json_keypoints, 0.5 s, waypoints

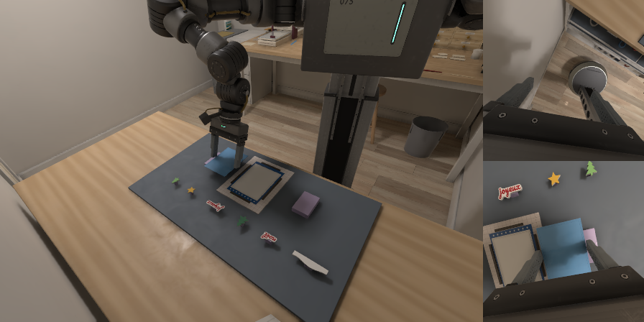R 477 -317 50, 32 -8 -95, -25 -97 0, 85. L 306 428 276, 0 0 -100, 0 -100 0, 110. Camera 976 -5 516, -69 -35 -64, -40 91 -8
{"right": {"points": [438.9, -306.6, 163.7, 490.1, -266.0, 50.3, 463.6, -367.2, 50.3]}, "left": {"points": [306.0, 427.8, 396.0, 306.0, 363.1, 275.8, 306.2, 493.1, 276.2]}}

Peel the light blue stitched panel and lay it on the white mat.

{"right": {"points": [464.8, -209.4, 153.1, 517.4, -169.8, 40.4, 491.2, -269.3, 40.1]}, "left": {"points": [306.3, 428.4, 395.6, 306.2, 363.5, 275.6, 306.4, 493.5, 275.7]}}
